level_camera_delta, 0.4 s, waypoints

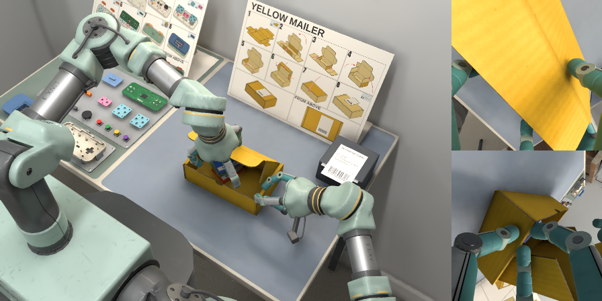R 91 942 631, -69 54 48, -45 -84 30, 20, tips 0 -19 147, 16 3 146, -17 5 146. L -5 866 668, 15 96 22, 55 -27 79, 104, tips 0 60 146, 52 -30 147, -52 -30 147. Base. Camera 1015, 0 78 63, 100 0 0

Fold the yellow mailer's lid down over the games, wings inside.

R508499495500500499503t500501500i502495500m496495499 L495507493499500501499t500498500i500500500m500500500 B500500500
